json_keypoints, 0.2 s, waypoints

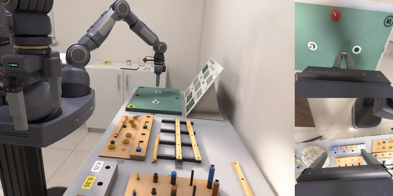R 268 -420 255, 0 0 -100, 0 100 0, 110. L 440 504 99, 0 0 -100, -2 100 0, 15. Base. Camera 538 -801 430, -12 94 -31, 99 13 4
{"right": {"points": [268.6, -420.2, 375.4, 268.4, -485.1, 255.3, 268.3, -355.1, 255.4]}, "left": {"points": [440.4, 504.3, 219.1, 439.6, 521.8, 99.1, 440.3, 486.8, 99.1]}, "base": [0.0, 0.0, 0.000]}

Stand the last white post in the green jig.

{"right": {"points": [268.4, -420.2, 375.4, 268.3, -485.1, 255.4, 268.2, -355.1, 255.4]}, "left": {"points": [440.4, 551.7, 207.1, 439.8, 562.1, 87.2, 440.2, 542.1, 87.1]}}
